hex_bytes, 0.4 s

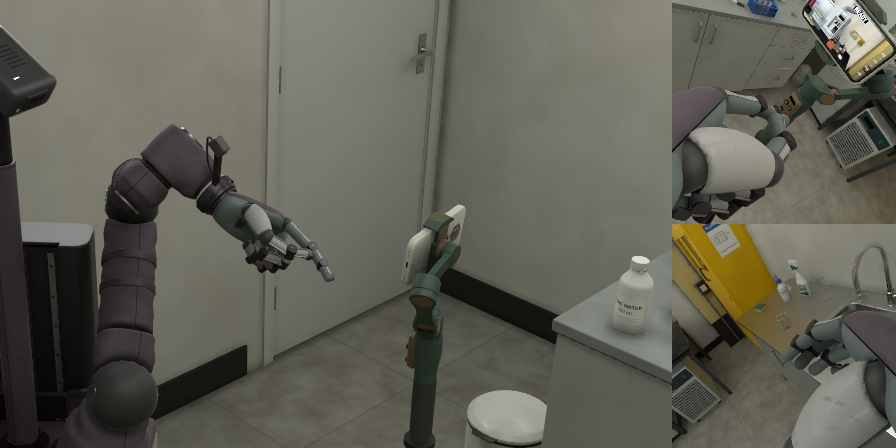R -560 691 1219, 87 49 -7, -11 6 -99, 114, tips 15 -24 137, 21 109 141, 4 109 141, -13 110 136, -28 111 118. L -52 740 1408, 28 45 -85, -86 -28 -43, 0, tips 35 -89 106, 30 -118 140, 5 -32 67, -9 -29 61, -21 -30 56. Camera 2157, 2 42 91, 100 -4 0

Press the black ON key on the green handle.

8008008008008008000008008008008008008008008008008008008008008008006BE4A59CF83C871632FFF800800800800800800800800800800800800800800800
